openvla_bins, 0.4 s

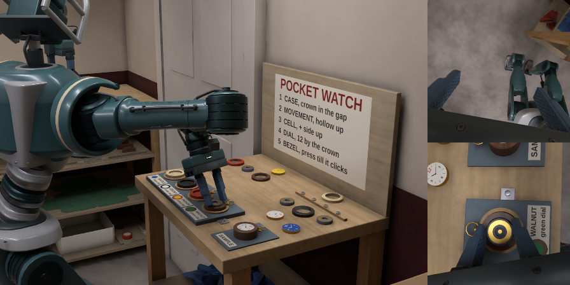R 5 145 1341, 29 96 -4, -75 20 -63, 38. L -495 -214 1692, 1 96 29, 70 20 -69, 110. Base. Camera 564, -1 -96 -29

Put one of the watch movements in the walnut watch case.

128 127 128 128 129 128 112 128 128 128 128 128 128 255 128 128 128
